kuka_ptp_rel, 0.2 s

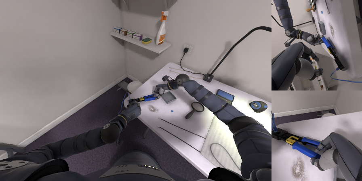R joints 47 41 -54 93 75 -67 31, 526 -124 785, -41 38 -83, 90 33 -30, 6, tips 15 31 124, 16 59 125, 7 45 62, -10 43 56, -22 42 51. L joints 15 33 -63 139 -23 -61 -20, 416 34 851, 89 16 -42, -20 98 -5, 11, tips 15 -28 125, 15 -65 126, 6 -43 74, -10 -40 66, -21 -39 60. Torso joints 615. Base. Head 2 50. Camera 128 3 1323, 65 3 -76, 4 -100 0

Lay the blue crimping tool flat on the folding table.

R: PTP_REL {A1 -4.99, A2 3.35, A3 1.50, A4 4.98, A5 -2.88, A6 8.00, A7 -1.41}
R: GRIP(0.0)
R: SET_thumb({thumb_x 0.2, thumb_y 1.8, thumb_z -0.6})
R: SET_index({index_x -1.1, index_y 1.2, index_z 0.6})
